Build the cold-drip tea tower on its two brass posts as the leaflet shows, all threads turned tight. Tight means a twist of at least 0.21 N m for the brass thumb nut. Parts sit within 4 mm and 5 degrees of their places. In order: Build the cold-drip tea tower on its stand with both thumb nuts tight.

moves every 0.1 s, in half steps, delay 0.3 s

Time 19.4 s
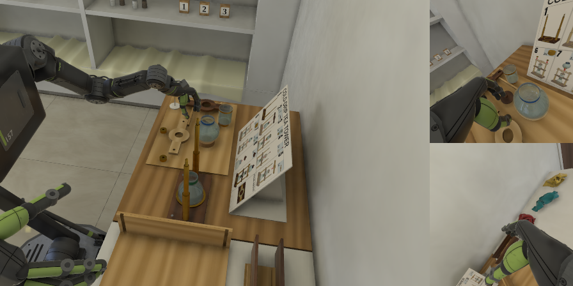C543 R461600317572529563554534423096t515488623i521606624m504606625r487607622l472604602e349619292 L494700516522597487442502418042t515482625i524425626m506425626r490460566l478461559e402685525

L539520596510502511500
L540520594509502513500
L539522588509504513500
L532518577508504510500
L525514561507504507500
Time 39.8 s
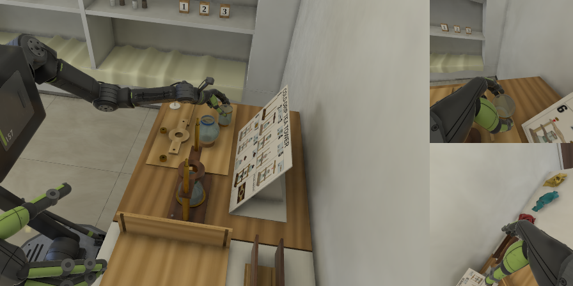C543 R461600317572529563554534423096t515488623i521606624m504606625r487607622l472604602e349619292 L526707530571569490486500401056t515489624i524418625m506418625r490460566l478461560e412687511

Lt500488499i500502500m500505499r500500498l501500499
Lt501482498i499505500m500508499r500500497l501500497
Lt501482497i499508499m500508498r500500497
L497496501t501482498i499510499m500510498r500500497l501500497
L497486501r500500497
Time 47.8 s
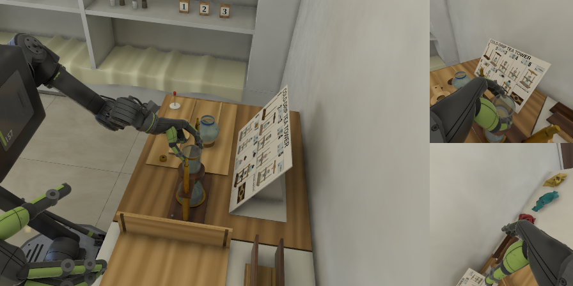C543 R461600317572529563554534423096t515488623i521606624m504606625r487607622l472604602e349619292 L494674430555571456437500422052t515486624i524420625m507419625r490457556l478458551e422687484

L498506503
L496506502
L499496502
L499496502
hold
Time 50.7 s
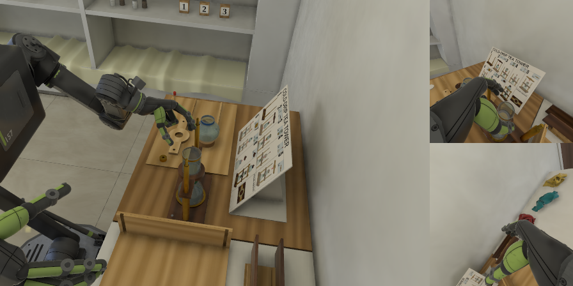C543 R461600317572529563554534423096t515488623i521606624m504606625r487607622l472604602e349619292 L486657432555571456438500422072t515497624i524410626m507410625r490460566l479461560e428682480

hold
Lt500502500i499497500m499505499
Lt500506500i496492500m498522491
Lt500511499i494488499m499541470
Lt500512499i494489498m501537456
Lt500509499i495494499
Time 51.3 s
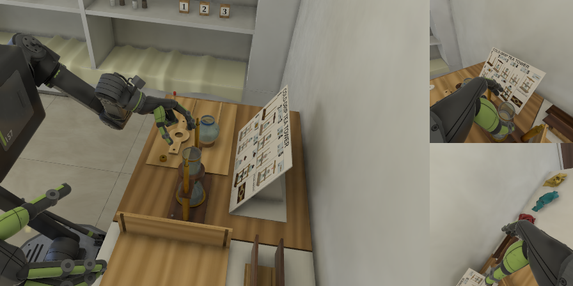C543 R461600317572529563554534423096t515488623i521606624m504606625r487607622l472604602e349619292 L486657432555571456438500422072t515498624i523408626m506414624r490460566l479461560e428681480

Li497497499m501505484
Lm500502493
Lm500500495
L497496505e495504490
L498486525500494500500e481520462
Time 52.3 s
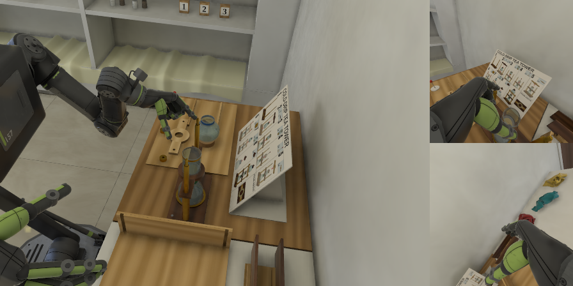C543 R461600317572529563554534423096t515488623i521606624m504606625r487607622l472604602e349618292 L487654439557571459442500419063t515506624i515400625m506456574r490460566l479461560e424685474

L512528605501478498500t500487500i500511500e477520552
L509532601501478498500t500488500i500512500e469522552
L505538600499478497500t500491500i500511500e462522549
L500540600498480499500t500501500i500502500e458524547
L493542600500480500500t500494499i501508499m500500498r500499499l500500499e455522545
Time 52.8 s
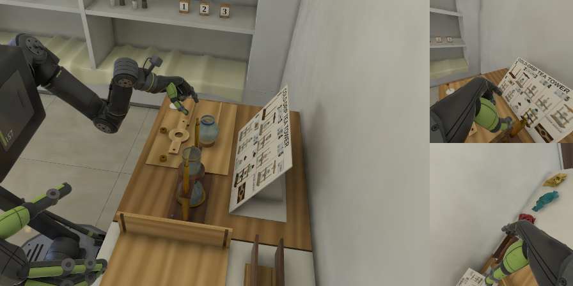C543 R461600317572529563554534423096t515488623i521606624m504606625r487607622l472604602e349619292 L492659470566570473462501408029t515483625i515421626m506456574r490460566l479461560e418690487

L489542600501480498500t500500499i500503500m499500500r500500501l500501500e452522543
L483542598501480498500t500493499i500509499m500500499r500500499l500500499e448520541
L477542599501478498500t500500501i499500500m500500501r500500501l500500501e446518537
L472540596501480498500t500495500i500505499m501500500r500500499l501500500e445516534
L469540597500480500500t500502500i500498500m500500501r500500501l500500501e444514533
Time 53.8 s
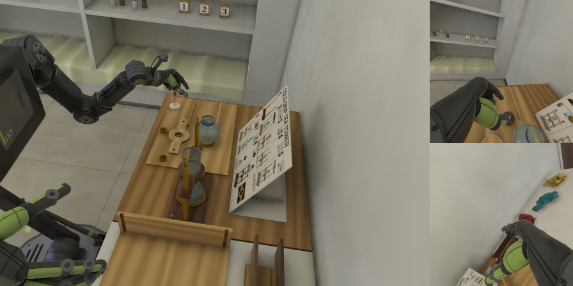C543 R461600317572529563554534423096t515488623i521606624m504606625r487607622l472604602e349618292 L483682525573568499498500400019t515477624i515430625m506456574r490460566l478461560e389700508

L460536589501482498500e455502514
L465530577501484498500e463500510
L472526563500486500500e474500507
L480520546500490500500
L485514531500492500500
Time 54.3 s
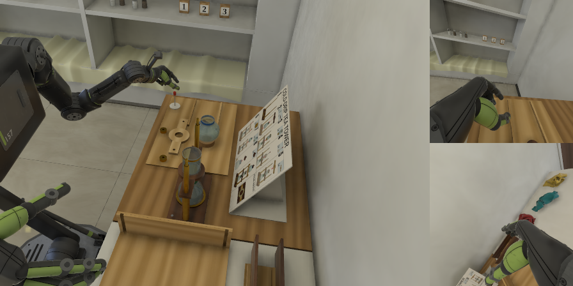C543 R461600317572529563554534423096t515488623i521606624m504606625r487607622l472604602e349619292 L473692549573567511515500401019t515477624i515430625m506456574r490460566l478461560e376701512

L491510518
L498510506
L500508500
L500506500
hold
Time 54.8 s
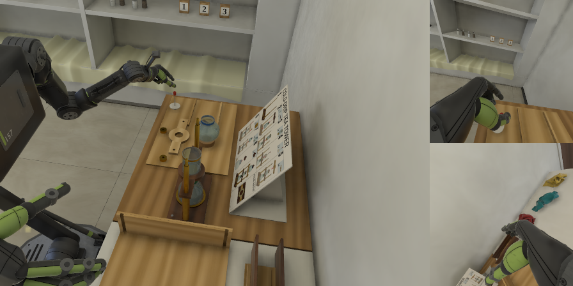C543 R461600317572529563554534423096t515488623i521606624m504606625r487607622l472604602e349619292 L470696557573567515520500402019t515477624i515430625m506456574r490460566l478461560e373701513

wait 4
L500500500
hold
L502500501
hold
hold
L501510498
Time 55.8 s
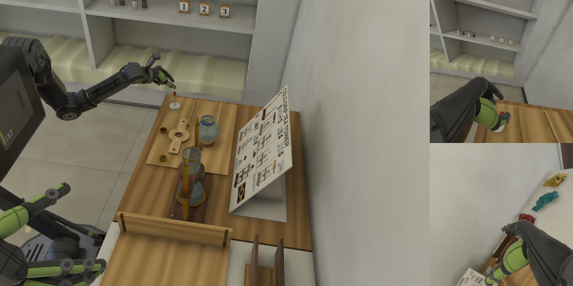C543 R461600317572529563554534423096t515488623i521606624m504606625r487607622l472604602e349619292 L470697557572567515521500402019t515477624i515430625m506456574r490460566l478461560e373701512

L503520499
L503520499
L503514499
L502510501
hold
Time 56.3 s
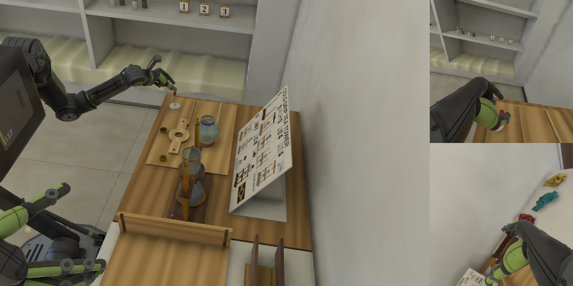C543 R461600317572529563554534423096t515488623i521606624m504606625r487607622l472604602e349619292 L470700556572567515520500402019t515477624i515430625m506456574r490460566l478461560e373702511

hold
L499500502
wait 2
L498516499
L498532499t500496500i500503500e484502495
L497536501
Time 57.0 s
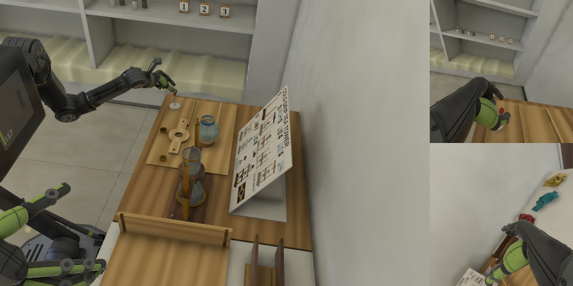C543 R461600317572529563554534423096t515488623i521606624m504606625r487607622l472604602e349619292 L471702556572567515520500402019t515477624i515430625m506456574r490460566l478461560e372702511

L499528502t500499500i500501500
Lt500496499i500503499m500500499r500500499l501500499
L499504502t500499500i500502500m500500501r500500499l501500500
Lt500497500i500502500m500500499l500500499
Lm500500501r500500501l500500501
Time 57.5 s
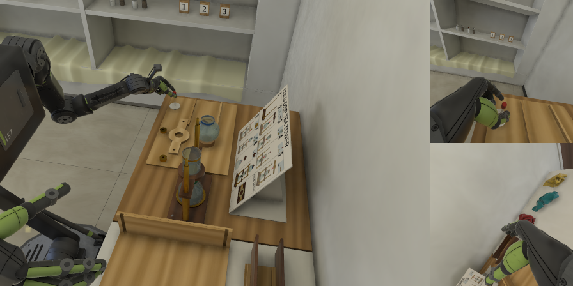C543 R461600317572529563554534423096t515488623i521606624m504606625r487607622l472604602e349618292 L470709556573567515520500402014t515473624i516432625m506456574r490460566l478461560e370703509

Lt500497500i500503500l500500501
Lt500497500l501500500
Lt500497500
Lt500497500i500503500
Lt500497500
Lt500497500i500503500
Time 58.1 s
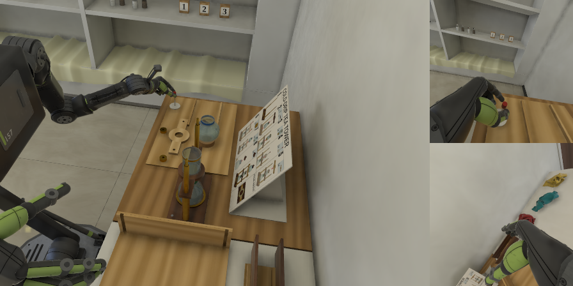C543 R461600317572529563554534423096t515488623i521606624m504606625r487607622l472604602e349618292 L470709556573567515521500402007t516468624i516436625m506457575r490460566l479461560e369703509

Lt499497500i500503500
Lt499497500i500503500
Lt500501500i499500500
Lt500497499i500503499m500500499r500500499
Lt501492497i501507497m500500497r500500497l500500498
Lt501489497i502510497l500500497
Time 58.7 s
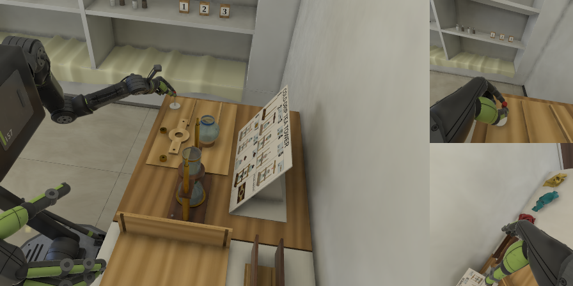C543 R461600317572529563554534423096t515488623i521606624m504606625r487607622l472604602e349618292 L470709556573567515521500402002t515465624i516440625m506457575r490460566l479461560e369703509

Lt501490497m500500497r500500497
L500492500m500500497r500500497l501500497
L500480500m500500497r500500497
L501468503m500500497r500500497l501499498
L501456503m500500497r500500497l500500498
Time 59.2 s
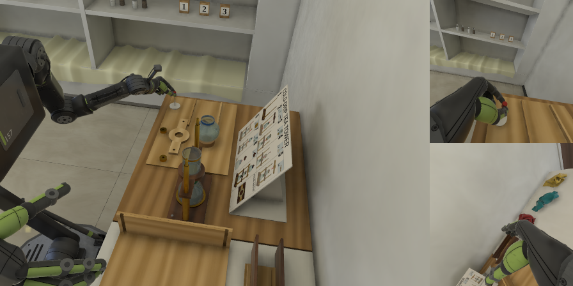C543 R461600317572529563554534423096t515488623i521606624m504606625r487607622l472604602e349618292 L470709556572567515521500402000t515464624i516441625m506456571r490460563l479461557e370703509

L500456500e512494515
L500466500m500500497r500499498l500500498e510494514
L499480502
L501490503m500500497r499499498l500499499
hold
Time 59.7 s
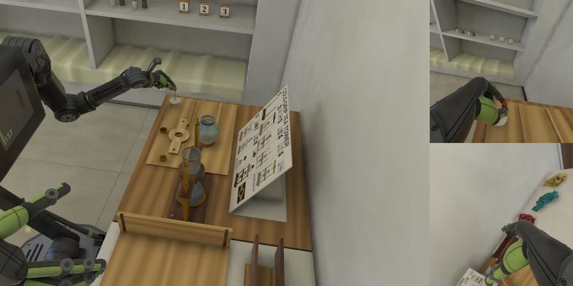C543 R461600317572529563554534423096t515488623i521606624m504606625r487607622l472604602e349618292 L470700556573567515520500402000t515464624i516441625m507456567r491460559l479461553e373701512

hold
Lm500499499r500498499l500499499
L504492490500502500500
L514478471500506500500
L526462452500510500500
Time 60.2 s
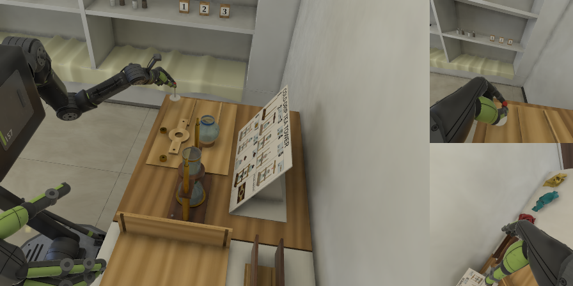C543 R461600317572529563554534423096t515488623i521606624m504606625r487607622l472604602e349618292 L471698556572567515521500402000t515464624i516441625m507456563r490459557l479460552e373701512

L535452434500514500500e540496500
L540446426500516500500e550492499
L541444424500516500500e556490493
L540442421498518499500e561488489
L538442422497518501500e565486487
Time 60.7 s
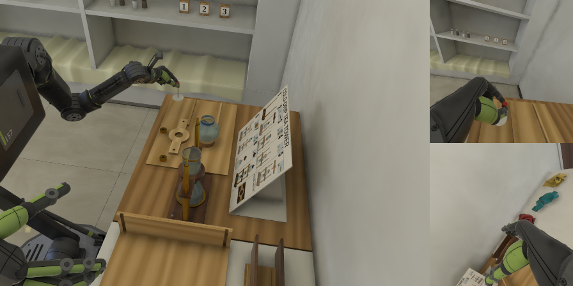C543 R461600317572529563554534423096t515488623i521606624m504606625r487607622l472604602e349619292 L477689544574567509512501401001t515464624i516441625m507455563r490458556l478459551e382701511

L535442423499516502500e567484484
L532440421500516500500e567480481
L526438422500518500500e565478480
L523436422500518500500e565474475
L519436422498516499500e566470471
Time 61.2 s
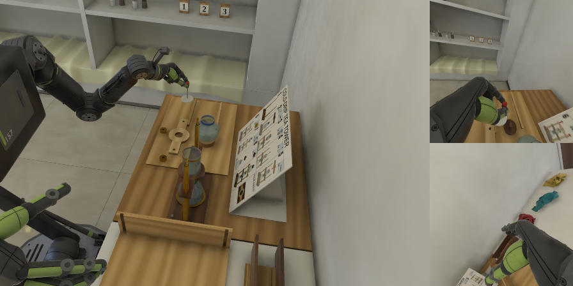C543 R461600317572529563554534423096t515488623i521606624m504606625r487607622l472604602e349618292 L487674521574568498497500400001t515464624i516441625m507455563r490458556l478459551e400696507

L515434420498516499500e564466467
L511434419500518500500e562464466
L508436420500518500500e560462462
L504440419497518501500e555466440
L500440417497518501500t502491497l500499500e548472395
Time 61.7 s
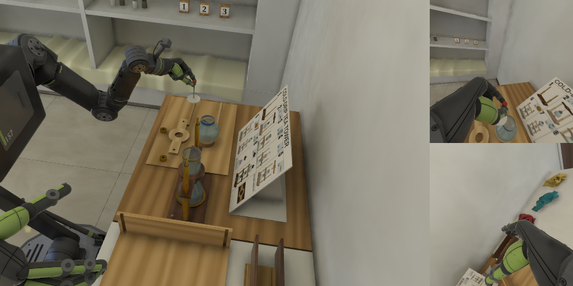C543 R461600317572529563554534423096t515488623i521606624m504606625r487607622l472604602e349618292 L493656498573567486481501402001t515464624i516441625m507455563r490458556l478459551e418688499

L498442413500518500500e534474368
L496448412500520500500e522470372
L496454410500520500500e512468392
L494464409500520500500e505472413
L494476406498522499500e498480437
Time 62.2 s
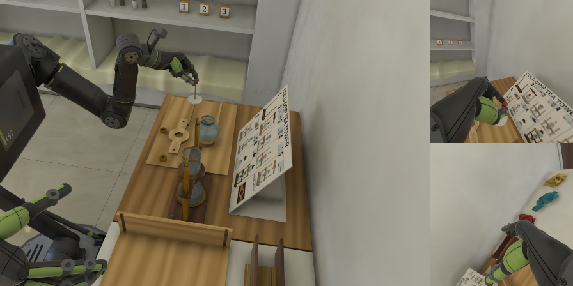C543 R461600317572529563554534423096t515488623i521606624m504606625r487607622l472604602e349618292 L493640474569568474465500406001t516463624i516441625m507455563r490457556l478458551e429679471

L496494402498524499500e494494468
L500514407500524500500e494508498
L503538417500524500500e492520523
L505548432498522499500e491526540
L508552450498516499500e493526545
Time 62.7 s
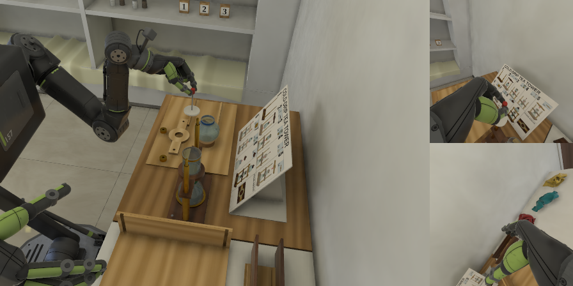C543 R461600317572529563554534423096t515488623i521606624m504606625r487607622l472604602e349618292 L492634446562568460446500416001t516463624i516441625m507455563r490457556l478458551e429675458

L506546468498512499500e494520543
L504538479499510502500e497512538
L502526489e501506532
L501516498500502500500e501504524
L499508502498502499500e499502516
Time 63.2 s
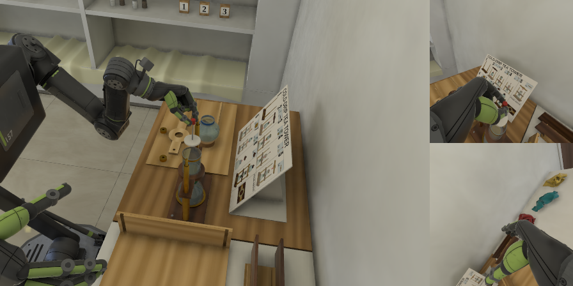C543 R461600317572529563554534423096t515488623i521606624m504606625r487607622l472604602e349618292 L494647430555568451433500426001t516463624i516441625m507455563r490457556l478458551e427681469

L498504503
hold
L498500503
hold
hold
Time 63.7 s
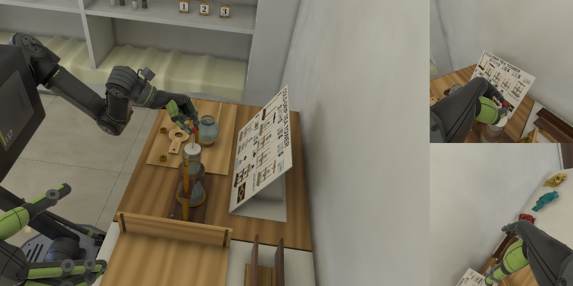C543 R461600317572529563554534423096t515488623i521606624m504606625r487607622l472604602e349618292 L494651429554568450432500427001t516463624i516441625m507455563r490457556l478458551e427681473

hold
hold
hold
L495496504
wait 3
L495508504503500499500
L491518506504500498500
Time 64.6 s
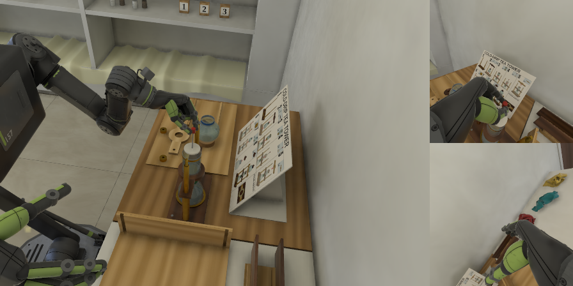C543 R461600317572529563554534423096t515488623i521606624m504606625r487607622l472604602e349618292 L494651429554568450432500427001t516463624i516441625m507455563r490457556l478458551e427682473

L494516506504500498500
L498506503
L499502502
L496502502
L496500502
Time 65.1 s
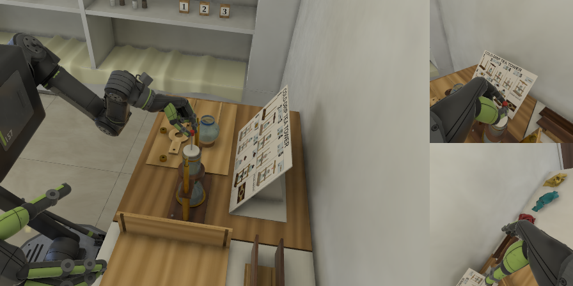C543 R461600317572529563554534423096t515488623i521606624m504606625r487607622l472604602e349618292 L493654430554568451432502427001t516463624i516441625m507455563r490457556l478458551e425684474

hold
hold
L499498502
L499500502501500498500
L499502502
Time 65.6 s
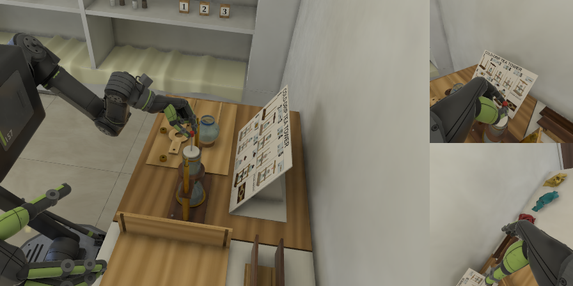C543 R461600317572529563554534423096t515488623i521606624m504606625r487607622l472604602e349618292 L493655430554568451432502427001t516463624i516441625m507455563r490457556l478458551e425684474

L496506502
L496508502
L498508503
L499508502
L499508502
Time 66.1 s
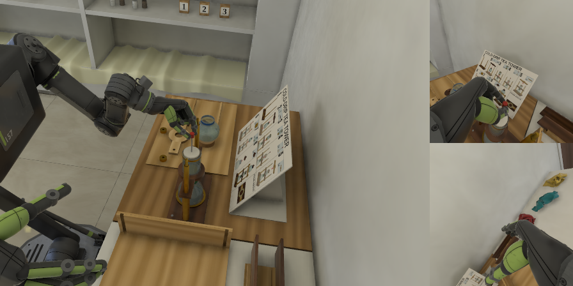C543 R461600317572529563554534423096t515488623i521606624m504606625r487607622l472604602e349618292 L493656430555568452432503427001t516463624i516441625m507455563r490457556l478458551e424685475

L498506503
hold
hold
hold
L499516502
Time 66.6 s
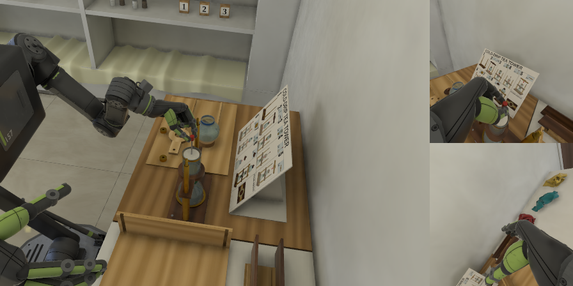C543 R461600317572529563554534423096t515488623i521606624m504606625r487607622l472604602e349618292 L493658430555568452432503427001t516463624i516441625m507455563r490457556l478458551e423686476

L499536502
L498546503e477522518
L496542502e483514530
L496534502e491508530
L499524502e497502524
L499516502e500500519
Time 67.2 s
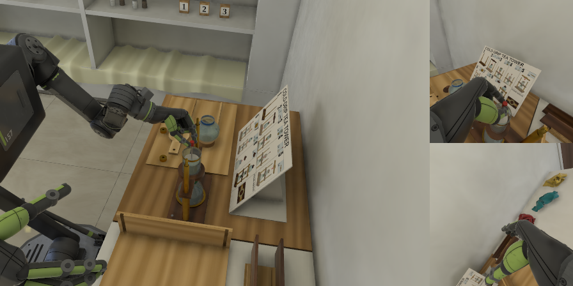C543 R461600317572529563554534423096t515488623i521606624m504606625r487607622l472604602e349618292 L493666430555568452432503427001t516463624i516441625m507455563r490457556l478458551e418690480

L499508502e502498515
L499504502e502498508
Le501500503
hold
hold
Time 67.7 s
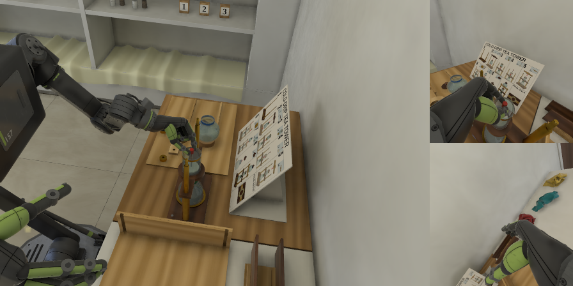C543 R461600317572529563554534423096t515488623i521606624m504606625r487607622l472604602e349618292 L493672430555568452432503427001t516463624i516441625m507455563r490457556l478458551e418690485

Lt500496499i500505499
Lt499500500i500501500
Lt500502500i500498500
hold
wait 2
L495490504t500507500i500494500m500500502r500502502l500501501
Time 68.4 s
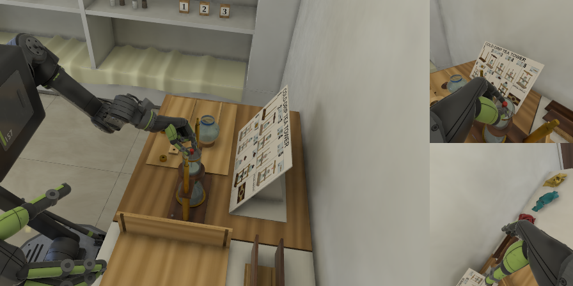C543 R461600317572529563554534423096t515488623i521606624m504606625r487607622l472604602e349618292 L493672430555568452432503427004t516466624i516438625m507455563r490457556l478458551e418690485

L491472506i499495500m500501507r500502506l501502505
L487454509t499506500i499496500m500501505r500500505l500501503
L481446507m500499505r500500503l501501505
L477446507t500502500m500499504r500500502l501501504
L478454505r500500502e521480492
L481464504r500500502l500500502e519482496
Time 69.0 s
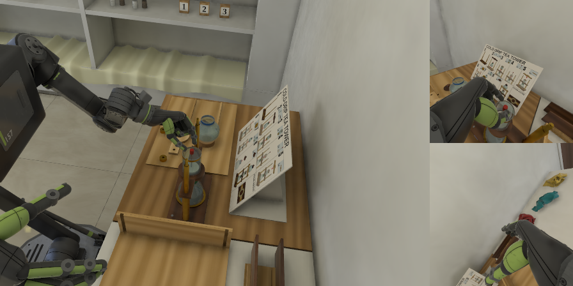C543 R461600317572529563554534423096t515488623i521606624m504606625r487607622l472604602e349618292 L491666431555568452432503427013t515472624i515433625m507456568r490459561l478459555e420689484

L486474503m499500502r500500502l500500501
L490484501r500500502
L494492501
Lm500501501r500501501
hold
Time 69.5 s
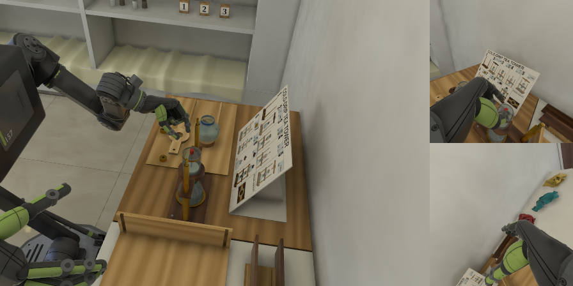C543 R461600317572529563554534423096t515488623i521606624m504606625r487607622l472604602e349618292 L487656432555568452432503427015t515474624i515433625m506456573r490459565l479461559e425684481

hold
Lt499501501i500498501m500500501
Lt499509502i500489502m500500509
Lt499522502i503476501m499487533
Lt500530500i505473500m498458547
Lt501527497i505478498m499446537
Lt501517497i506486497m501458515
Li504493498m502475502
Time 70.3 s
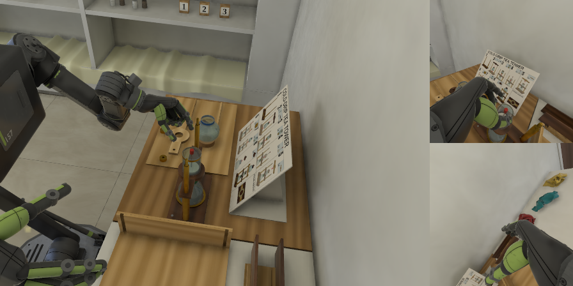C543 R461600317572529563554534423096t515488623i521606624m504606625r487607622l472604602e349618292 L487656432555568452432503427055t514496626i518409627m505442610r490460566l479461559e425684481

hold
hold
L495482523504502505500t500498501i500501501m500501500
L494468543511504509500t500490502i500506501m500505500e512486484
L496476562515504514500t500484502i500513501m500511500e486512429
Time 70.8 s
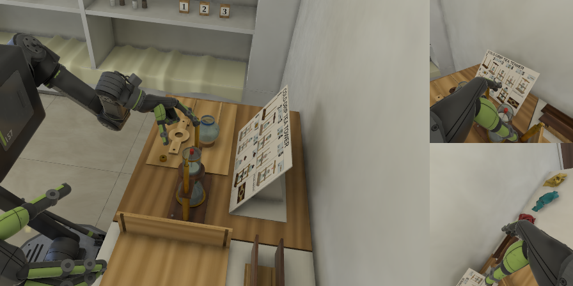C543 R461600317572529563554534423096t515488623i521606624m504606625r487607622l472604602e349618292 L487656432555568452432503427096t515512623i524395625m506395626r490460566l479461559e425684481

L499496573518504516500t500487500i500513500m500511499e466524393
L499518580519504519500t500493500i500510500m500511500e469520421
L500536585520504517500i500510500m500512500e481516481
L501550588518504516500t500497498i500511500m500512500e483520530
L499558587516504515500t500492500i500510500m500511500e483524565
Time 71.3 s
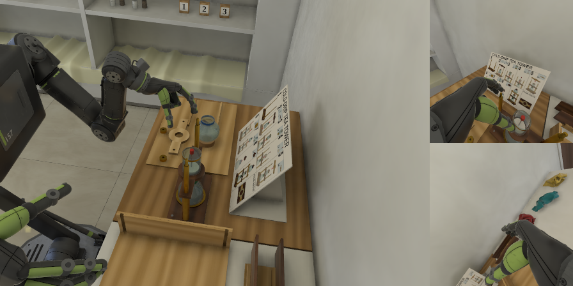C543 R461600316572529563554534423096t515488623i521606624m504606625r487607622l472604602e349619292 L486653448543581460428504431071t515495626i524411626m506408625r490460566l479461559e422686466

L495560582515504514500t500490500i500504500m500505500e477526570
L491562577516504512500t500499500m500501500e471526576
L489562573516504512500t500496499i500504499m500503499r500500499e466520599
L489564573515504514500i500501500m500502500r500500501e462514601
L488566575513502513500t500495500r500500501e454514575
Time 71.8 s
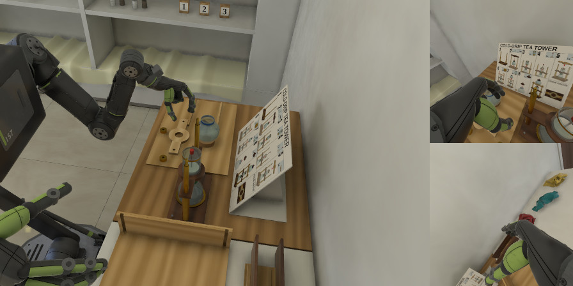C543 R461600317572529563554534423096t515488623i521606624m504606625r487607622l472604602e349619292 L485670471529592472425504434051t515488625i524422626m506421625r490460566l479461559e416692481

L488568575513502513500i500501500m500501500r500499500
L490568572515504514500t500493499i500504499m500504499r500499498l500500499
L493568571516504512500t499499500i500499500m501500500r499500500l500500501
L496570569516504512500m500498500r500501501
L501572565515504514500
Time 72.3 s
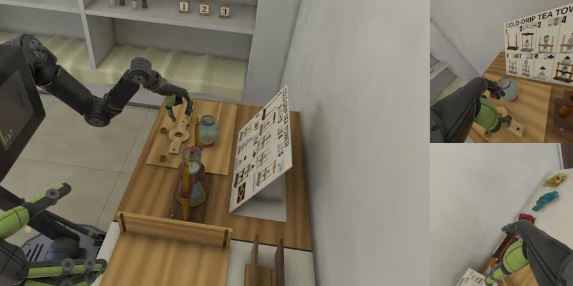C543 R461600317572529563554534423096t515488623i521606624m504606625r487607622l472604602e349618292 L482689492515598485422502437042t516482624i524426625m506425625r490459565l479461559e404696501

L508566555513504513500t500501500m500499500
L513556544511502509500
L514546530507502507500
L512534519507502504500
L507522512
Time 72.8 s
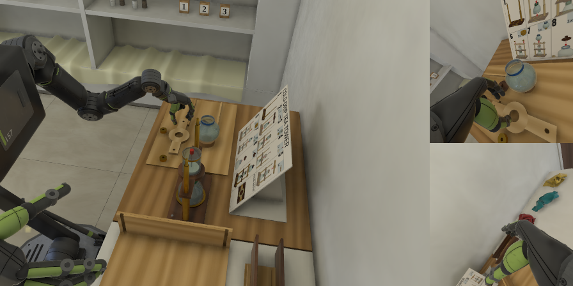C543 R461600317572529563554534423096t515488623i521606624m504606625r487607622l472604602e349618292 L483706507504600496420501441045t515483624i524423625m506423625r490460566l478461560e397697508

L501514506502500501500
L501508503
L500504500
L499502502
hold
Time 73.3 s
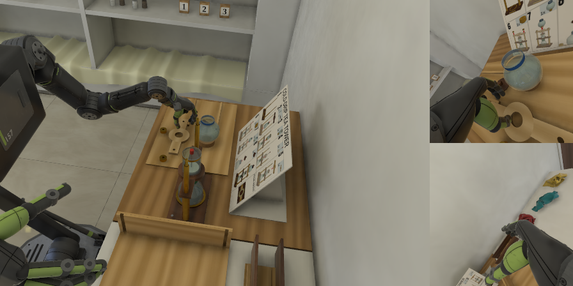C543 R461600317572529563554534423096t515488623i521606624m504606625r487607622l472604602e349618292 L485714511500600500419500441045t515483624i524423625m507423625r490460566l478461560e396697509

hold
hold
L497516501
L499534502
L499538502
L499532502t500496500i500504500m500504500
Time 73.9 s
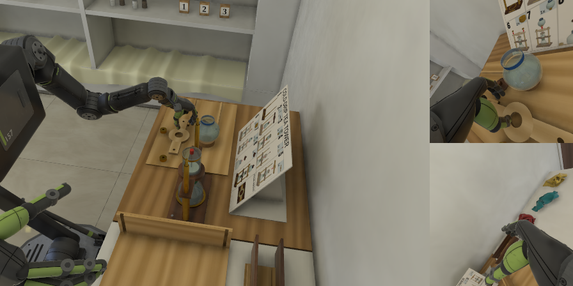C543 R461600317572529563554534423096t515488623i521606624m504606625r487607622l472604602e349618292 L485716511500600500419500441045t515483624i524423625m507423625r490460566l478461560e395697509

L499526502t501494500i500503500m500502500r500499499l500500499
L499520502t500497500i500503500m500503500
L497512501t500493499i500504499m500503499r500500499
Lt500501500i500501500m500499500r500500501l501500500
Lm500500501r500500501
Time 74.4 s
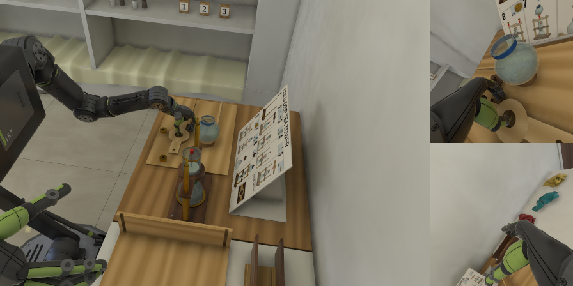C543 R461600317572529563554534423096t515488623i521606624m504606625r487607622l472604602e349618292 L486725511500600500419500441038t515479624i524426625m507426625r490459566l478461559e393699508

Lt500498501i500504501m500504501
Li500505500
Lt500495500i500506500m500505500
Lt500494500i500507500m500505500
L501500503t500494500m500505500
Lt500494500i500507500m500506500
